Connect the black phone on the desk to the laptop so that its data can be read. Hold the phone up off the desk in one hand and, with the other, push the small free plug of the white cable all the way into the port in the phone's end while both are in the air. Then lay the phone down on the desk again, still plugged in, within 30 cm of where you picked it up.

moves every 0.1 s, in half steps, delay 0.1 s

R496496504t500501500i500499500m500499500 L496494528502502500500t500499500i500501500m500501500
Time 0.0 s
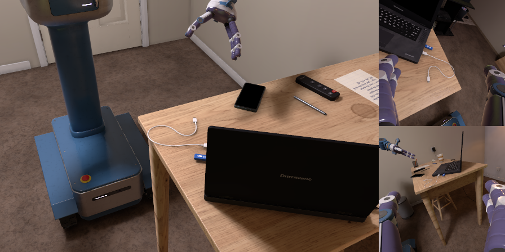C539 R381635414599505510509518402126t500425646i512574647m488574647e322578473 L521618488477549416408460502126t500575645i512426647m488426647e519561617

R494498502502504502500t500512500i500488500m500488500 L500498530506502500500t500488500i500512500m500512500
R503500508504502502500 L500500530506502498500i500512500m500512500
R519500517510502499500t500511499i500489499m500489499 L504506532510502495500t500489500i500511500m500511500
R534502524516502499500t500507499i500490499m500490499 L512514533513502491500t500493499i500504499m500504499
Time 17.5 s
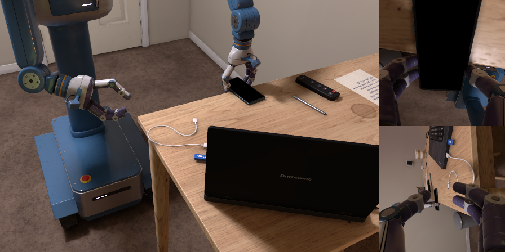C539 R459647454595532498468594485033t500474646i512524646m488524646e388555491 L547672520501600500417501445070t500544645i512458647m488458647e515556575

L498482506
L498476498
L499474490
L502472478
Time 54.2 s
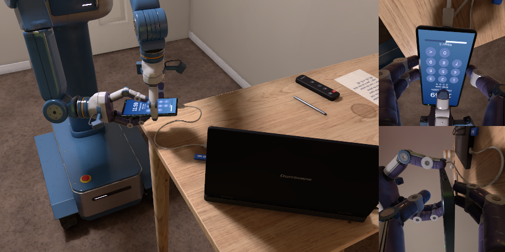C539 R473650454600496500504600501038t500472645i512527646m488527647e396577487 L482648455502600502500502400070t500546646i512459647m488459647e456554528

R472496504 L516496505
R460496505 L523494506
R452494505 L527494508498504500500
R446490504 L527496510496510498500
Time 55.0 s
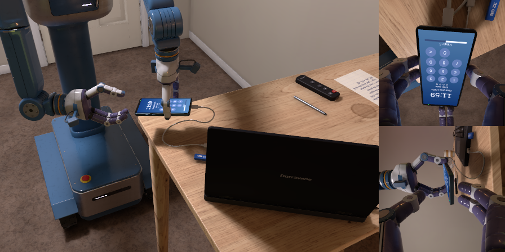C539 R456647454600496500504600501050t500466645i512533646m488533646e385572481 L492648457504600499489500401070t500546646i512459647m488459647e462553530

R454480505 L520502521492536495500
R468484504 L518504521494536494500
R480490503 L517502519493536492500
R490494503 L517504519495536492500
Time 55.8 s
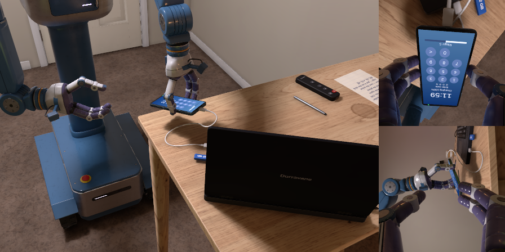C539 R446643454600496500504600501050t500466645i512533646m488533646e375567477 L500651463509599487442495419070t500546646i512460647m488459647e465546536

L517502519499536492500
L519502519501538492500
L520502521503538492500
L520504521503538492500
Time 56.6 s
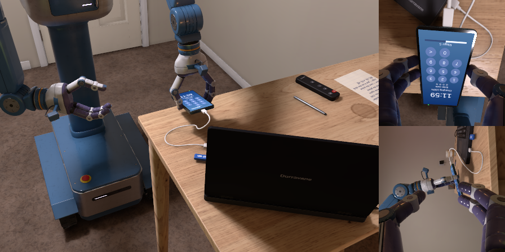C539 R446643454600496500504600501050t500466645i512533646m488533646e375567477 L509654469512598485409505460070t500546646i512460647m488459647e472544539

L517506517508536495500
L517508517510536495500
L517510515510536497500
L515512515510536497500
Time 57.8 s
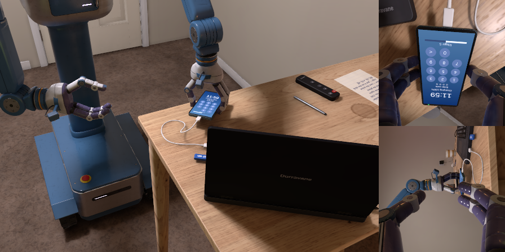C539 R446643454600496500504600501050t500466645i512533646m488533646e375567477 L519663476506600498408507538070t500546646i512460647m488459647e483553538

L507508510506522502500
L505504508504516502500
L503500508504510500500
L500500506502506500500
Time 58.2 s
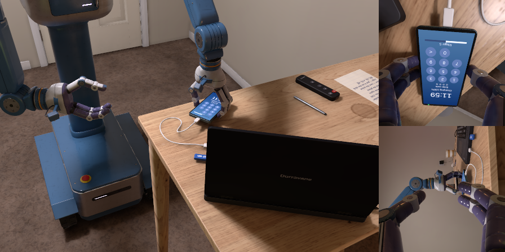C539 R446643454600496500504600501050t500466645i512533646m488533646e375567477 L521666478504600502415502553070t500546646i512460647m488459647e485557537

hold
hold
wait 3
L498494504
hold
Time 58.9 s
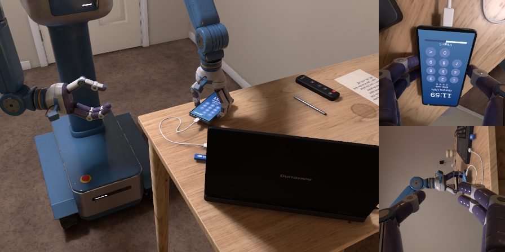C539 R446643454600496500504600501050t500466645i512533646m488533646e375567477 L521666478504600503417502555070t500546646i512460647m488459647e485557537

L498494504
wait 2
L498498504
L498502504
L496506504502498498500
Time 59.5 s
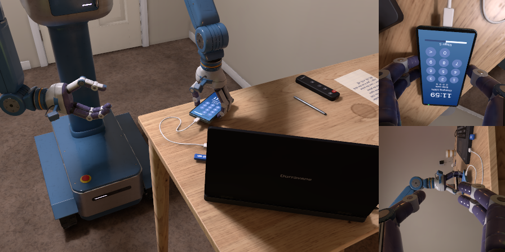C539 R446643454600496500504600501050t500466645i512533646m488533646e375567477 L521666478504600503417502555070t500546646i512460647m488459647e485557537

L496510504
L498512504
L498512506
L498510506
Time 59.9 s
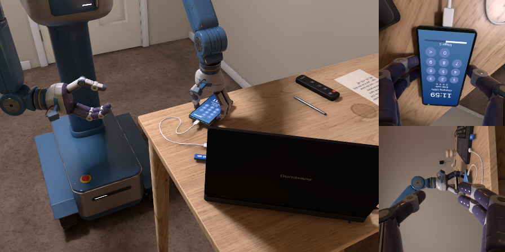C539 R446643454600496500504600501050t500466645i512533646m488533646e375567477 L521669478505600504416502555070t500546646i512460647m488459647e485559536

L498506506
L498502504
L498500504
R498498502
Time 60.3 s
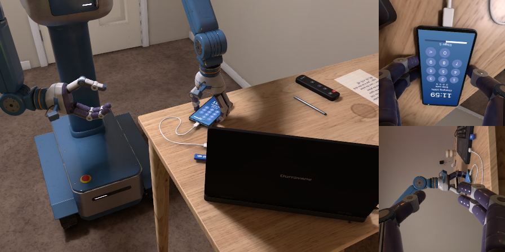C539 R446643454600496500504600501050t500466645i512533646m488533646e375567477 L521671478505600504416502555070t500546646i512460647m488459647e486560535

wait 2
Lt500486499i500512499m500512499
Lt500501500i500501500m500501500
Lt500502500i500498500m500498500
Lt500503500i500495500m500496500
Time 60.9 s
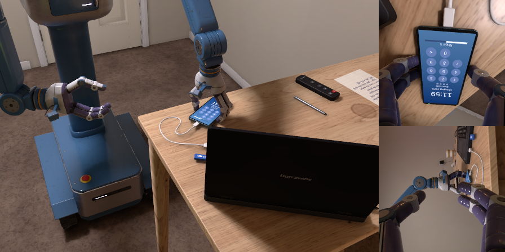C539 R446643454600496500504600501050t500466645i512533646m488533646e375567477 L521671478505600504416502555072t500548645i512459647m488459647e486560535

Lt500509500i500486500m500487500
Lt500511500i500485500m500487500
Lt500511499i500485499m500491499
L498500504t500503500i500490499
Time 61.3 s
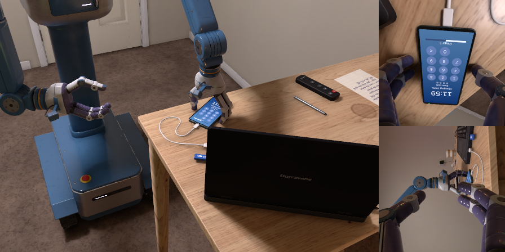C539 R446643454600496500504600501050t500466645i512533646m488533646e375567477 L521671478505600504416502555093t500557646i512447647m488447647e486560535

Li500494499
Lt500498500i500502500
L498496504t500503500i500501500m500496500
L500492504
L500486504
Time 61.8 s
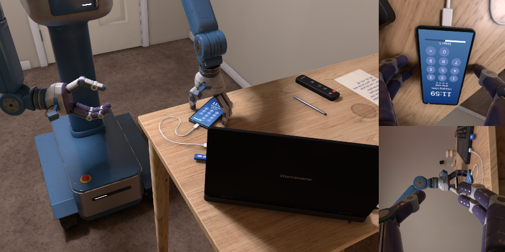C539 R446643454600496500504600501050t500466645i512533646m488533646e375567477 L520671478505600504416502555099t500559645i512442646m488445646e486560535

L498476506500500498500t500498500
L497464508498500496500
L493450511494500494500
L491440515487500493500
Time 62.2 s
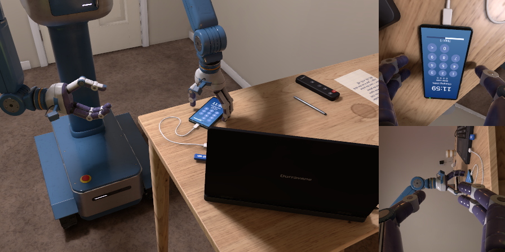C539 R446643454600496500504600501050t500466645i512533646m488533646e375567477 L520667478506600504416503555102t500560645i512442646m488442646e485557537

L488432523483500491500
L486430529479500487500
L482428531475500484500
L482436531477500484500
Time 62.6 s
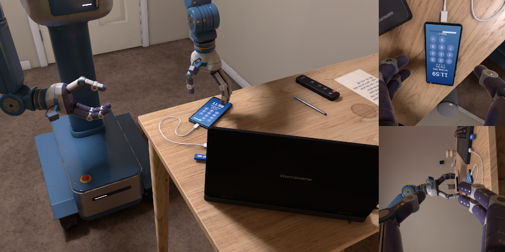C539 R446643454600496500504600501050t500466645i512533646m488533646e375567477 L518654481513599492417515554101t500560645i512442646m488442646e481543545

L484446527479500487500
L487460521485500491500
L493474515490500495500
L497484510
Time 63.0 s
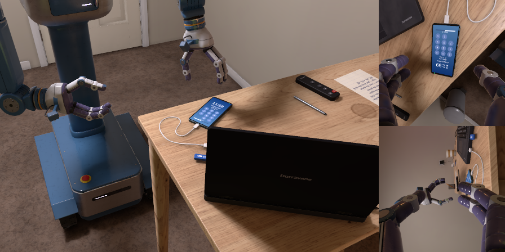C539 R446643454600496500504600501050t500466645i512533646m488533646e375567477 L515643486522595477419531551101t500560645i512442646m488442646e476531556

L499492508498498498500
hold
hold
hold
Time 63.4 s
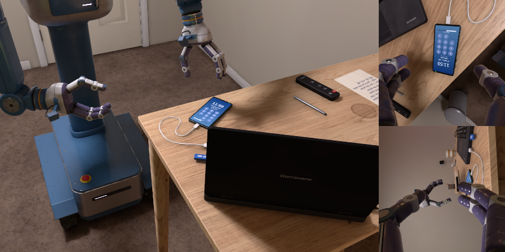C539 R446643454600496500504600501050t500466645i512533646m488533646e375567477 L515641486523594475420533549101t500560645i512442646m488442646e474529559

hold
L500500504
L502502506
hold
hold
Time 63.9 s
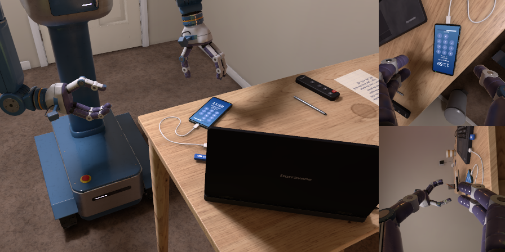C539 R446643454600496500504600501050t500466645i512533646m488533646e375567477 L515641486523594475419533549101t500560645i512442646m488442646e475529558

hold
hold
hold
hold
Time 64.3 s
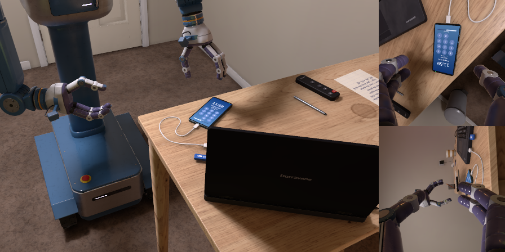C539 R446643454600496500504600501050t500466645i512533646m488533646e375567477 L515641486523594475419533549101t500560645i512442646m488442646e475529559

hold
hold
hold
hold
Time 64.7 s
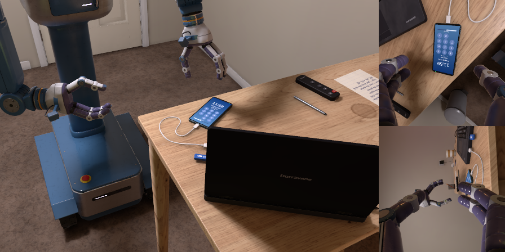C539 R446643454600496500504600501050t500466645i512533646m488533646e375567477 L515641486523594475419533549101t500560645i512442646m488442646e475529559

done
